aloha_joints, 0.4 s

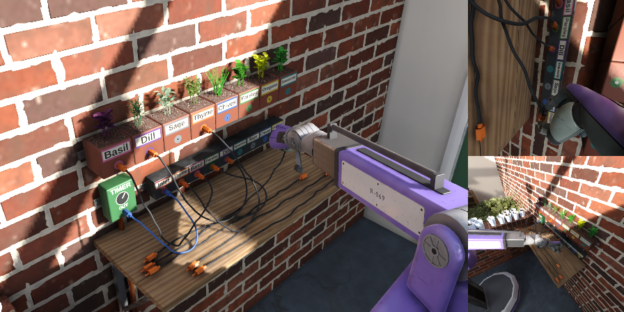R joints 26 79 94 -15 -21 -52, 702 -358 124, 20 -78 -60, 96 28 -5, 0, tips 15 38 121, 24 60 122, 7 33 70, -8 28 64, -17 31 57. Torso joints 709. Base. Camera -41 696 878, 58 -62 -53, -73 -68 0
[0.446, 1.384, 0.094, -0.254, -0.362, -0.900, 0.00, 0.015, 0.038, 0.121, 0.024, 0.060, 0.122, 0.007, 0.033, 0.070, -0.008, 0.028, 0.064, -0.017, 0.031, 0.057, 0.709, 0.000, 0.000, 0.000]

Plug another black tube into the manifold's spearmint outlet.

[0.525, 1.456, 0.088, 0.570, -0.547, -1.849, 0.00, 0.022, 0.069, 0.104, 0.022, 0.029, 0.108, 0.007, 0.033, 0.071, -0.008, 0.029, 0.063, -0.016, 0.031, 0.057, 0.709, 0.000, 0.000, 0.000]
